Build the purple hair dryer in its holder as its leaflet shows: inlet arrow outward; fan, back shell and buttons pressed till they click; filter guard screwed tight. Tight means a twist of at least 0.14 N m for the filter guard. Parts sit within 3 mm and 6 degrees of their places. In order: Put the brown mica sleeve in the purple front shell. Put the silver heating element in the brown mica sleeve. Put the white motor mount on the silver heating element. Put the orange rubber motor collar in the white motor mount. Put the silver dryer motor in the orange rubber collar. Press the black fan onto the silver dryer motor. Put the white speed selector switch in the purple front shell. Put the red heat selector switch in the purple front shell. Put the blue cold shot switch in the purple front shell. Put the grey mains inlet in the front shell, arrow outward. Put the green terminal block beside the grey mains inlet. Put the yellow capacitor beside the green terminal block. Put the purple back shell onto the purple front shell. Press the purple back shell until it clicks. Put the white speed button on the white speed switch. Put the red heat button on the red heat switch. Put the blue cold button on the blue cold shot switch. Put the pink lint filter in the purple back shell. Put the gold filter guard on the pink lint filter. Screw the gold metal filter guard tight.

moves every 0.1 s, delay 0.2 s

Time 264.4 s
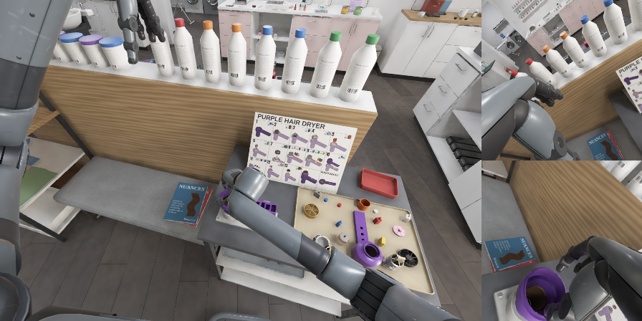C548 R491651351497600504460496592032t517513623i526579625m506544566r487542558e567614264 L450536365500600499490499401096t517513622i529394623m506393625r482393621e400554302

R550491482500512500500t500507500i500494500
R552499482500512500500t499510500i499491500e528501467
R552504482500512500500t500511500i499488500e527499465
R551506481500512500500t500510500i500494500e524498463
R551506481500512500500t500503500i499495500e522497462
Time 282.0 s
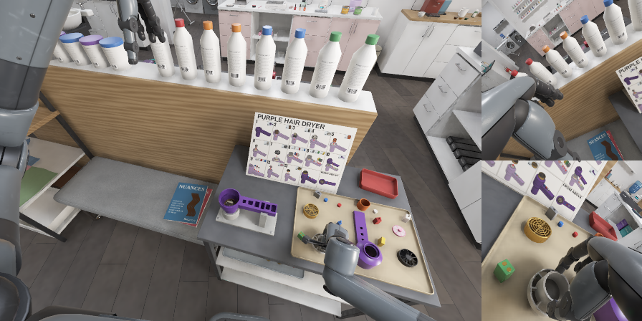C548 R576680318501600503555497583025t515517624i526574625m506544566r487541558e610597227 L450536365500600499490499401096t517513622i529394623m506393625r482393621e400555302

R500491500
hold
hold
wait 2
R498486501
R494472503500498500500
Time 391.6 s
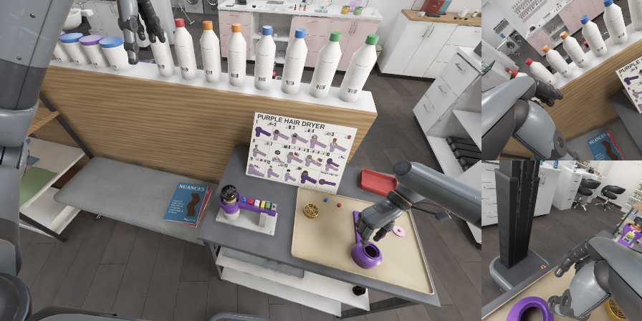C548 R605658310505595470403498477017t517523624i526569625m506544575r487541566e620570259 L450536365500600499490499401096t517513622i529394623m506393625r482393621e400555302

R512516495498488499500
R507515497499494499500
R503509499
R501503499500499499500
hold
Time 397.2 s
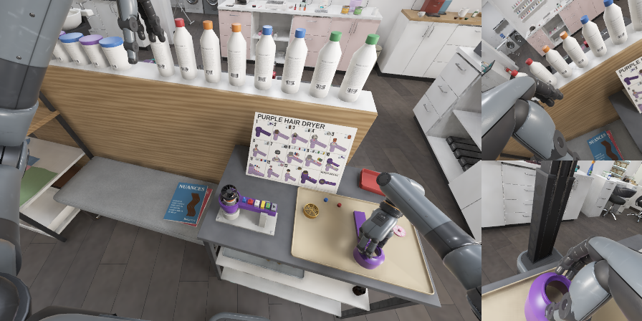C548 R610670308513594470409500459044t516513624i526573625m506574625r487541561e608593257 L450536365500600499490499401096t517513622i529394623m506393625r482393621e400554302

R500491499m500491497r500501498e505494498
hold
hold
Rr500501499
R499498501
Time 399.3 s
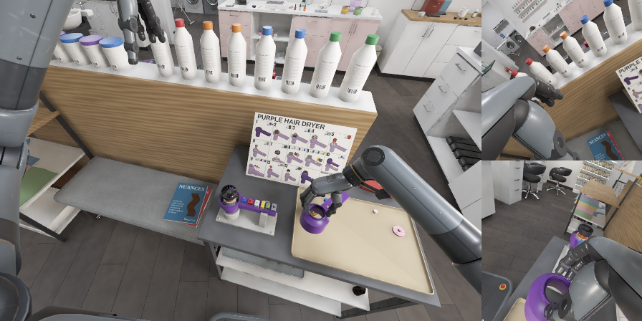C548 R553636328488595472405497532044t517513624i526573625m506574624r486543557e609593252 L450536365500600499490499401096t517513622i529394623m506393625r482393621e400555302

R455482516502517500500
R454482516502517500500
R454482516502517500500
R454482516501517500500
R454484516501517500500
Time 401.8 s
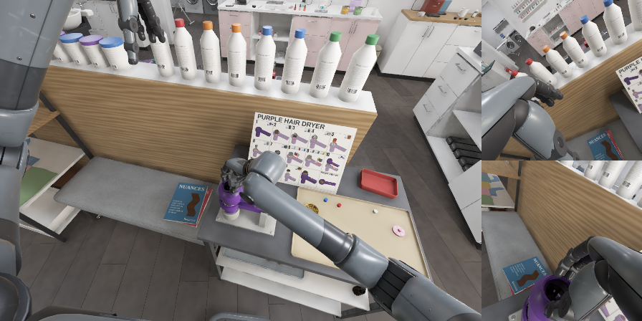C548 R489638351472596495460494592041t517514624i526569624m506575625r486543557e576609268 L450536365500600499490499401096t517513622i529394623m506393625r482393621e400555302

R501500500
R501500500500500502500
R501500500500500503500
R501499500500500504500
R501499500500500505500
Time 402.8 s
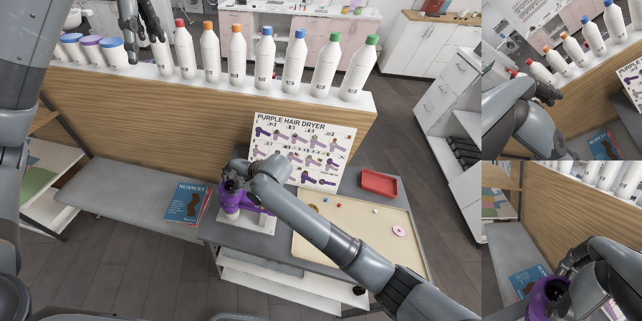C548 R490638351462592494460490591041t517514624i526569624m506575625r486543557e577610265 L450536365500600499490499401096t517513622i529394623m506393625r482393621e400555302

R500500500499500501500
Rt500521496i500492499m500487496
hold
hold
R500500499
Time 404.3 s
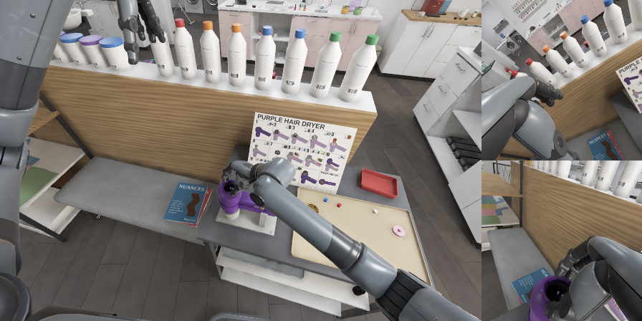C548 R490640351457590493461488591041t516515624i525569625m506575625r486543557e578611263 L450536365500600499490499401096t517513622i529394623m506393625r482393621e400555302

hold
hold
hold
R501500500499500503500
R501500500499501505500
R502500500499501506500
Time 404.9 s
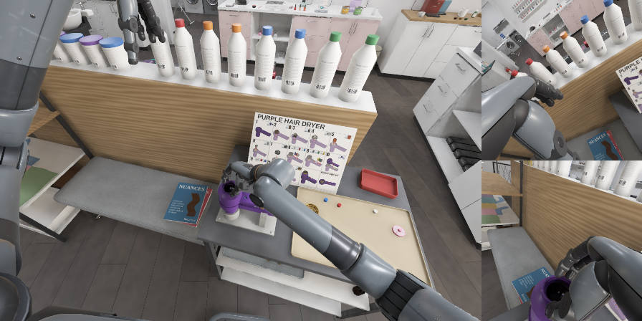C548 R490641351457590493461488591040t516515624i525569625m506575625r486543557e578611263 L450536365500600499490499401096t517513622i529394623m506393625r482393621e400555302

R501500500499501506500
R501501500
R500503500500500502500
R500503500
R501504499
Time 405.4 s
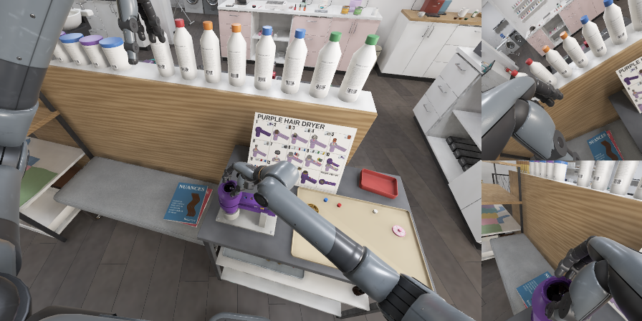C548 R490641351450586492463487592040t516515623i525569625m506575625r486543557e578612261 L450536365500600499490499401096t517513622i529394623m506393625r482393621e400555302

hold
R500504500
Rt501520497m500485495
hold
hold
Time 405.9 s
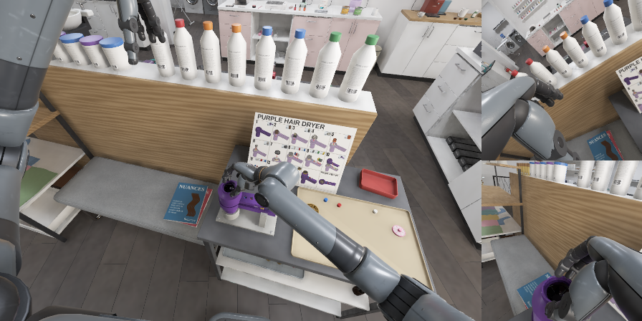C548 R490641351449585492463486592040t517515623i526569625m506575625r486543557e579612261 L450536365500600499490500401096t517513622i529394623m506393625r482393621e400555303

R500502499
R500500499501500500500t501515498i500494499m500489497
Rt500505499i500498499m500496499
R500499500t500499500i500501500m500501500
Rt500499500i500502500m500501500
R500499500500500500500t500499500i500503500m500502500
R500500500t500498500i500503500m500502500
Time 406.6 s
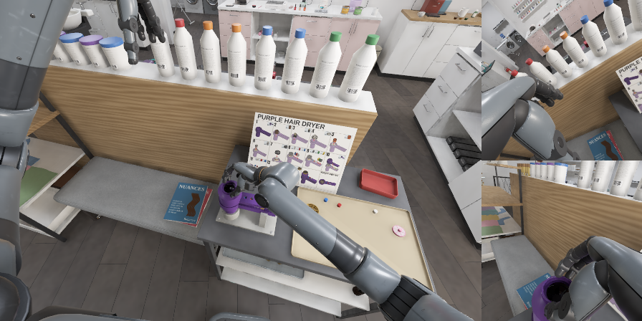C548 R490641351449586493463485592043t517513623i526569625m506576625r486543557e579612261 L450536365500600499490499401096t517513622i529394623m506393625r482393621e400555302

Rt500495500i501507500m500505500r500499501
Rt500491500i501515500m500510500r500499505
Rt500494500i501514500m500508500r500498506
Rt500498500r500499506
Rt500501500r500499505
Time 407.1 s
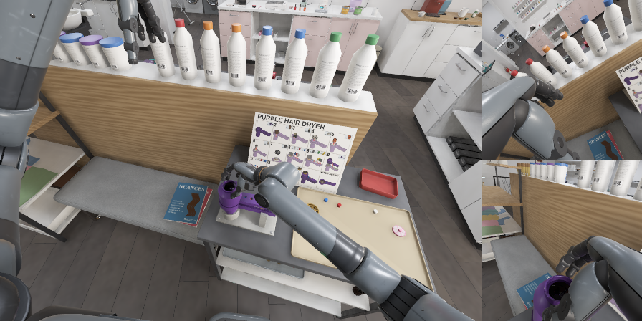C548 R490641351449586493463486592061t517506624i527582625m506585625r487541560e579612261 L450536365500600499490499401096t517513622i529394623m506393625r482393621e400555302

hold
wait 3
R500499500
R500499500500500499500
R499498499500502495500
R498498499501505490500
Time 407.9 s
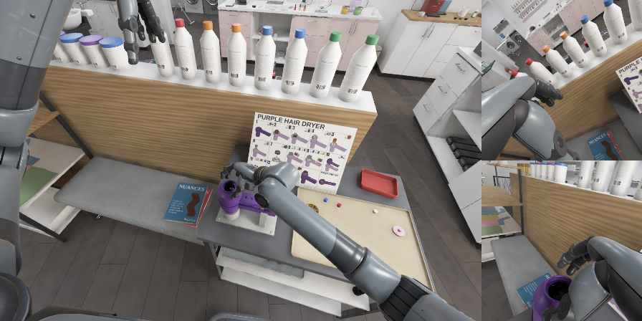C548 R490641351449586493463486592064t517506623i527587625m506587625r487540566e579612261 L450536365500600499490499401096t517513622i529394623m506393625r482393621e400555302

R497498499501507487500
R497498499501508485500
R497498499502508485500
R497499499502508485500
R497499499501508485500
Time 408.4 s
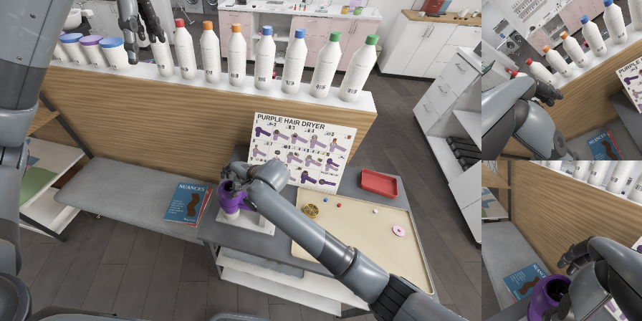C548 R490640351465593498470491595064t517506623i527587625m506587625r487540566e574613262 L450536365500600499490499401096t517513622i529394623m506393625r482393621e400555302

R497498500501508485500
R497498500501508486500e488494517
R497499499501508486500e493489522
R497499499501508486500e494486525
R498499500501507488500e494486523
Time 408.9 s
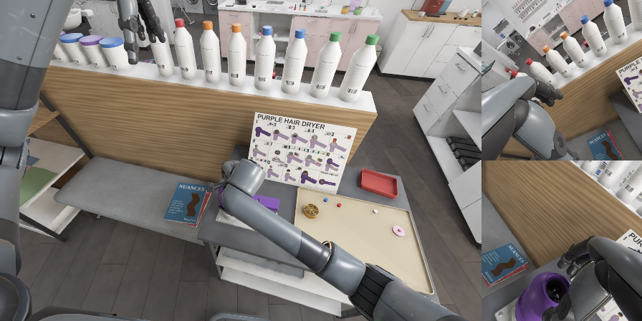C548 R489639351491600504483495598064t517506623i527587625m506587625r487540566e566612268 L450536365500600499490499401096t517513622i529394623m506393625r482393621e400555302

R499499500501504492500
hold
hold
hold
R501503502496500502500t500502500m500499500e501497504
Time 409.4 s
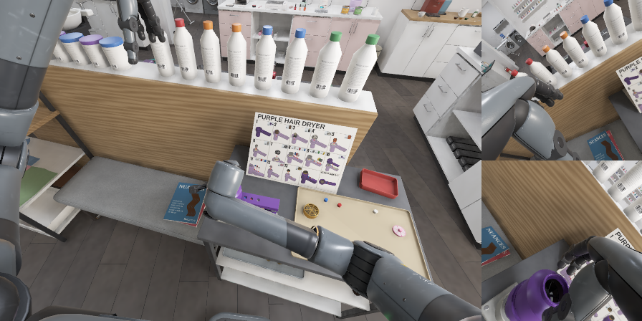C548 R489639350509599506492495600064t517506623i527587625m506587625r487540566e563607276 L450536365500600499490499401096t517513622i529394623m506393625r482393621e400554302

R501505505493501503500t500507500i500498500m500497499e502494508
R501504504t500502500i500499500m500498500e503494508
R501503501t500505500i500498500m500498500e504495505
R500502500t500498500m500500501
hold
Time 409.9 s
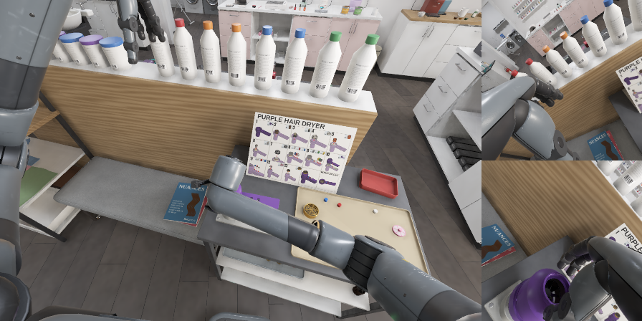C548 R489641351506600499493501600059t517510624i527586625m506585624r487540566e564605279 L450536365500600499490499401096t517513622i529394623m506393625r482393621e400554302

R500500499m500501500
Rt500503500i500498500m500497500
Rt500505500i500496500m500495500
Rt500505500i500496500m500495500
Rt500504500i500495500m500494500
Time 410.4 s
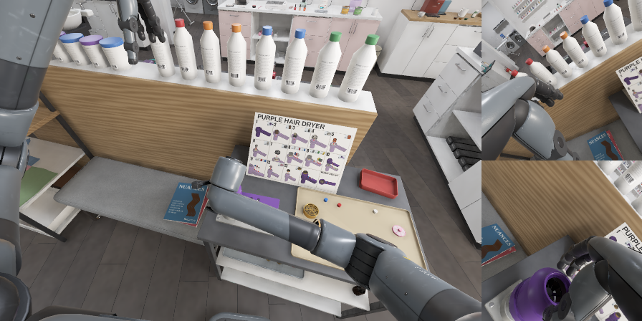C548 R489641352506600499493501600059t517509624i527585625m506585625r487540566e565605279 L450536365500600499490499401096t517513622i529394623m506393625r482393621e400555303

Rt500504500i500495500m500494500
Rt500504500i500495500m500494500
Rt500499500i499495500m500500499
Ri499494500
Rt500507499i500497499m500495498
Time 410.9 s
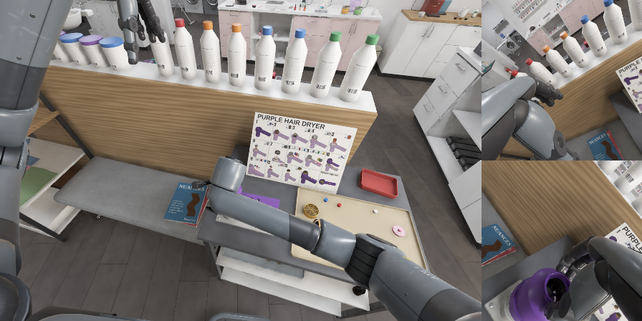C548 R489641352506600499493501600047t517514624i526577625m506577625r487540566e565605279 L450536365500600499490499401096t517513622i529394623m506393625r482393621e400555302

Rt501517498i500495499m500491498r500500497
Rt501523496i499492498m500489498
Rr500500497
Ri499491499m500489498r500500497
Rm500488497r500500497
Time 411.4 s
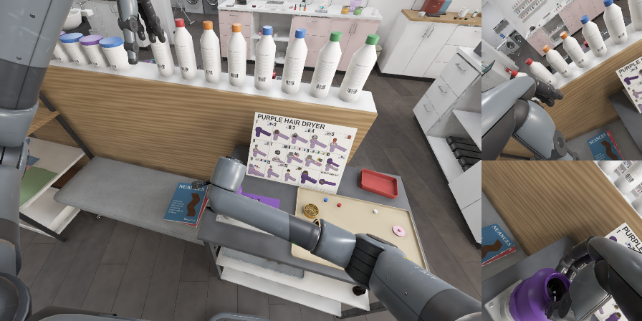C548 R489641352506600499493501600044t517515623i526575625m506576624r487540564e565605279 L450536365500600499490499401096t517513622i529394623m506393625r482393621e400555302

Rt502520497r500500497
hold
Rr500501497
R500499500
R500497499
R500494499501500502500r500501499
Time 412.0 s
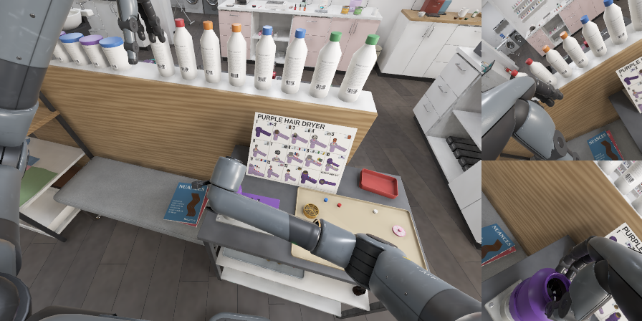C548 R489641352506600499493501600044t517515623i526575625m506576625r487540559e565605279 L450536365500600499490499401096t517513622i529394623m506393625r482393621e400555302

R501493498502499504500
R501495497502499504500
R501497497502500504500
hold
hold
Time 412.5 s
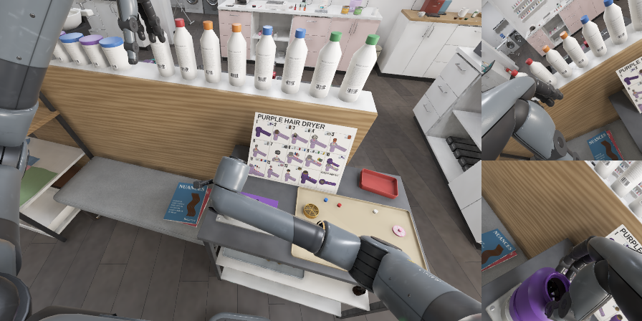C548 R489639351501600502492498600044t517515624i526575625m506576625r487542557e567606277 L450536365500600499490499401096t517513622i529394623m506393625r482393621e400555302

R500499500
hold
hold
hold
R500500499
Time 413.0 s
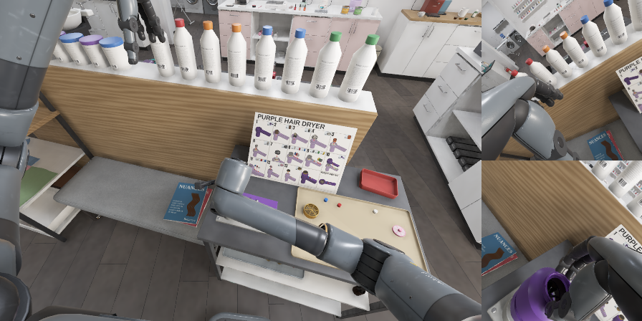C548 R489638351500600503492497600044t517515624i526575625m506576625r487542557e568606277 L450536365500600499490499401096t517513622i529394623m506393625r482393621e400555302

R500501499501499499500
R499501500501499498500
R499500500501500497500
R499500500501500497500
R500500500501500498500
R500500499
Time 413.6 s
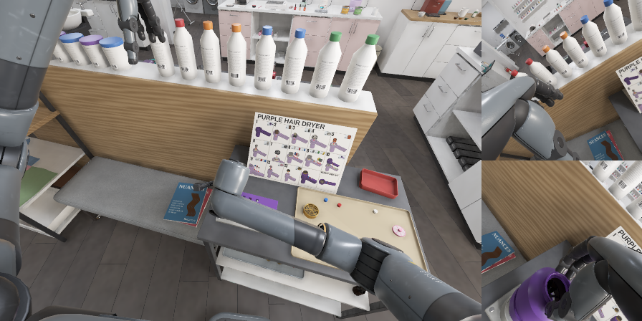C548 R489639351503600504491496600044t517515624i526575625m506576625r487542557e567606277 L450536365500600499490499401096t517513622i529394623m506393625r482393621e400555302

R500500499
hold
hold
R500500500500500499500
hold
R500500500500500499500
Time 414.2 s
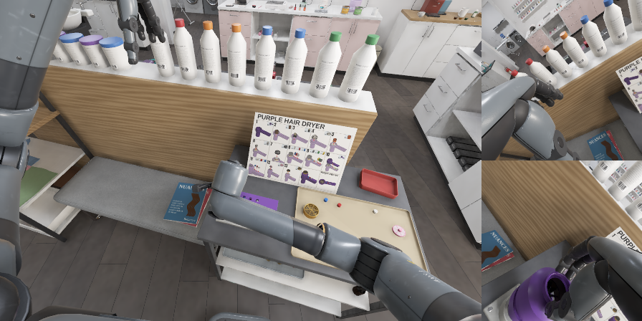C548 R489639351504600505491496599044t517515624i526575625m506576625r487542557e567606277 L450536365500600499490499401096t517513622i529394623m506393625r482393621e400555302

R500500500500500498500
R500501500
R499502500
R499504500
R500506499
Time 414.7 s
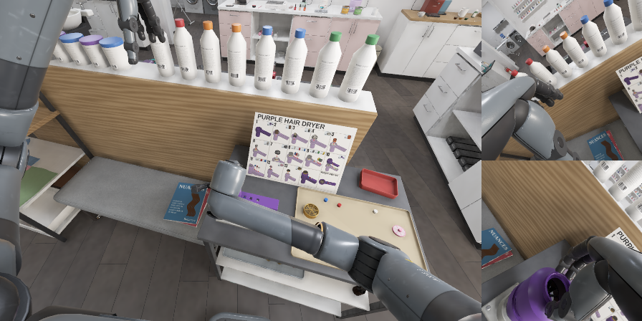C548 R489639351506600505491496600044t517515624i526575625m506576625r487542557e566605278 L450536365500600499490499401096t517513622i529394623m506393625r482393621e400555302

R501507499
R501508500
R500507500
R500505500
R500505500
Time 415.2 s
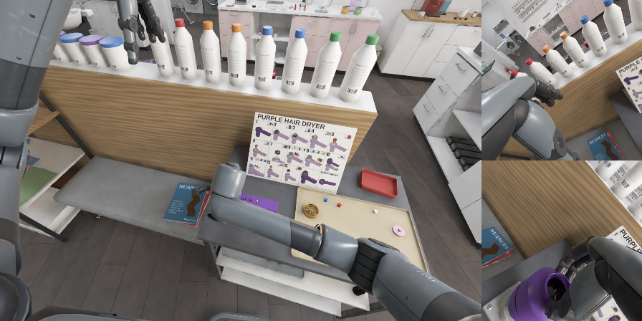C548 R489643351506600505491496600044t517515624i526575625m506576625r487542557e566606277 L450536365500600499490499401096t517513622i529394623m506393625r482393621e400555302

R500505500500500500500
hold
hold
R501503500t501510499i500495499m500494499
R501500500t499500500i500499500m500499500
Rt500499500i500501500m500501500
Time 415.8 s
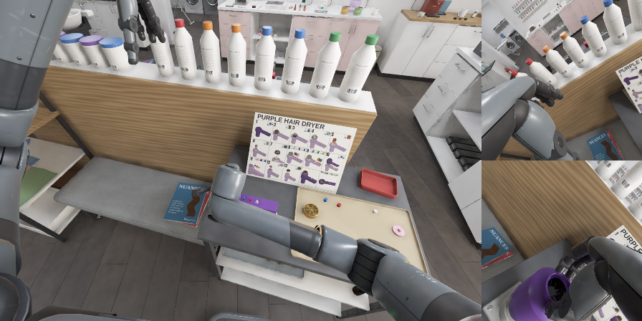C548 R489643351506600505491495599044t517515623i526575625m506576625r487542557e566606277 L450536365500600499490500401096t517513622i529394623m506393625r482393621e400555303

Rt500499500i500502500m500502500
Rt500499500i500502500m500502500
Rt500498500i500503500m500503500
R500499500t500492500i501509500m500508500r500499504
R501497500t500494500r500499505
R506489500500501500500t500497500r500499505
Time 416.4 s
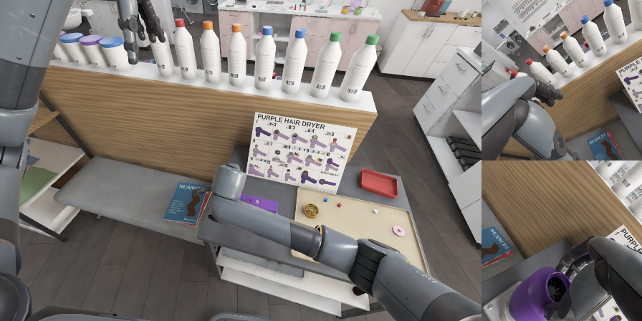C548 R489643351506600505491496599052t517512624i526579625m506580625r487542557e566606277 L450536365500600499490499401096t517513622i529394623m506393625r482393621e400555302

R515483500500503500500i500501500r500499505e511497501
R530488500500507500500r500500505e519499495
R545496500500511501500e525502487
R552505499500513501500e528504481
R552509500500513501500e527504480
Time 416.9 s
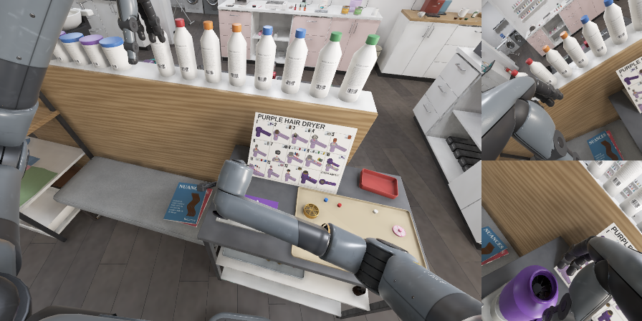C548 R498638351506600505498495600063t517507624i527586625m506586625r487540566e574606274 L450536365500600499490499401096t517513622i529394623m506393625r482393621e400555302

R551512500500513500500e525503480
R551513500500513500500e524501479
R551512500500513500500e522500479
R552512500500513500500e520499480
R552512499500513500500e519498480
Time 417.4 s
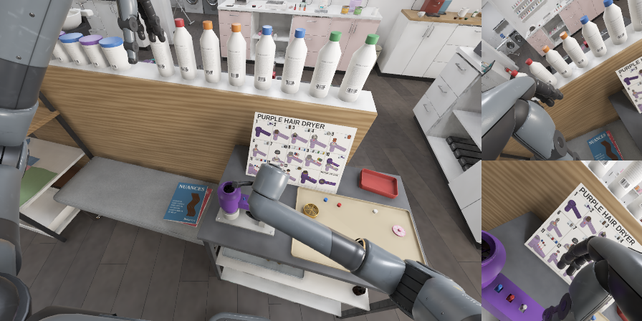C548 R523643351505600504520495598063t517507624i527586625m506586625r487541567e584607265 L450536365500600499490499401096t517513622i529394623m506393625r482393621e400554302

R552512499500513501500e518497481
R551512500500513501500e516497483
R551513500500513500500e514497484
R551512500500513500500e513496485
R552512500500513500500e512495486
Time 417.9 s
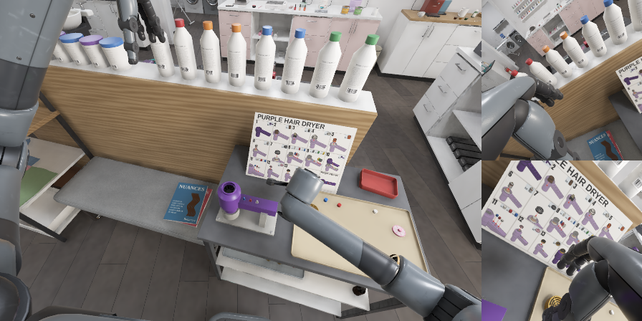C548 R554650351504600503545496589063t517507624i527586625m506586625r487541567e596606253 L450536365500600499490499401096t517513622i529394623m506393625r482393621e400555302

R552512500501513500500e511496488
R552512500501513500500e509496489
R551512499500513500500e508496491
R550512500500513500500e507496494
R552512500501513500500e506496495
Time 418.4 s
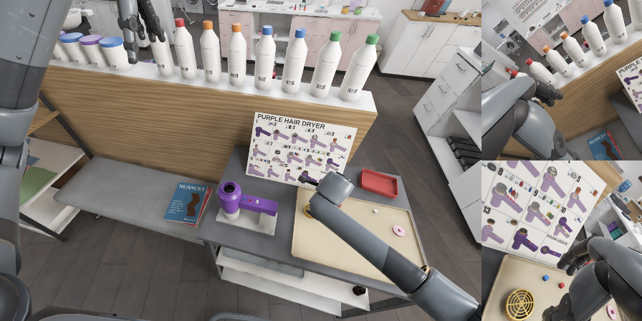C548 R579655351504600502563496577063t517507624i527586625m506586625r487541567e601604248 L450536365500600499490499401096t517513622i529394623m506393625r482393621e400554302

R552512500501513500500e505496497
R552512499501513500500
R551512499501513500500
R550513500501513500500
R550514500500513500500
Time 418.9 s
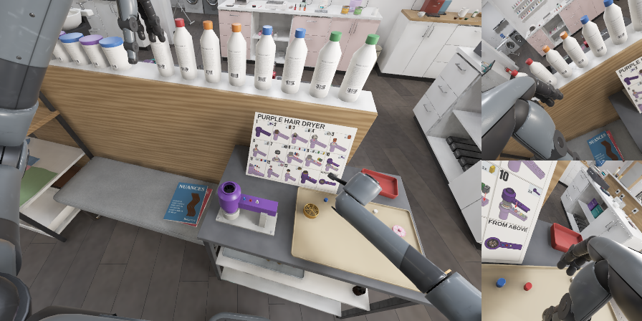C548 R607662351503600502580496560063t517507624i527586625m506586625r487541567e604602246 L450536365500600499490499401096t517513622i529394623m506393625r482393621e400554302

R548518500500513500500e499497512
R546522500501513500500e496498516
R538526500501511500500
R528528500501509500500
R516525500501506499500
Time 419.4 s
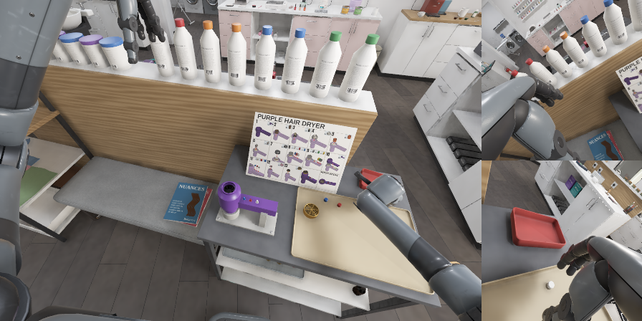C548 R636672350503600502593497536063t517507624i527586625m506586625r487541567e602601253 L450536365500600499490499401096t517513622i529394623m506393625r482393621e400554302

R506519500501503499500
R501511500
R500504500500500500500
hold
hold
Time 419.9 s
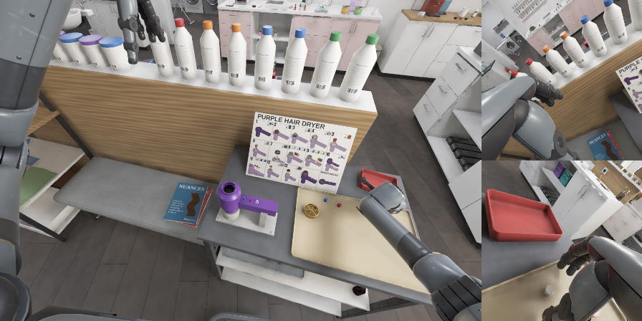C548 R642682350503600503596496529063t517507624i527586625m506586625r487541567e598602259 L450536365500600499490499401096t517513622i529394623m506393625r482393621e400554302

hold
Rt500498500i500503500m500495498
Rt500492501i501509501m500478490
Rt500485500i501515500m500465473
Rt500484498i501515498m500467462
Rt501489497m500482464
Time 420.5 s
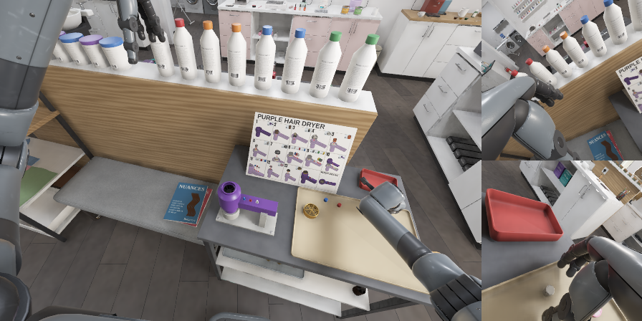C548 R642682351503600503596497529063t516504624i528590625m506577621r487541567e597602259 L450536365500600499490499401096t517513622i529394623m506393625r482393621e400554302

hold
hold
Rt500499500m500499497
hold
hold
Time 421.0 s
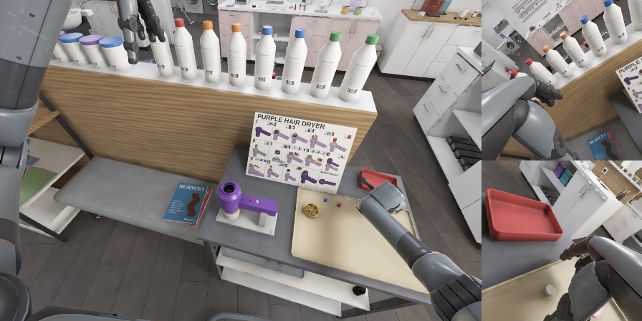C548 R642682351503600503596497529071t517487622i529605624m506544576r487541567e597602259 L450536365500600499490499401096t517513622i529394623m506393625r482393621e400554302

hold
Rt500505502i499490502
R500501500t500511502i499484501
R500502500i499485498
R500502500t499510500i499489492
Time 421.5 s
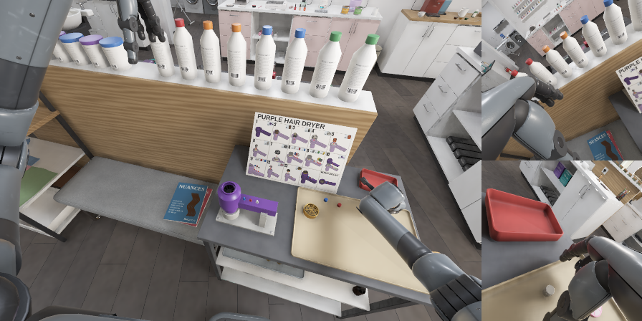C548 R642682351503600503596497529065t517490623i528599625m506544575r487541567e597602259 L450536365500600499490499401096t517513622i529394623m506393625r482393621e400554302

R500502500t500510495i500489485
R499502500t500511490i499490487
R499502500t500512485i499490493
R500502500t500510488i499490498
R500502500t500510494i499490500
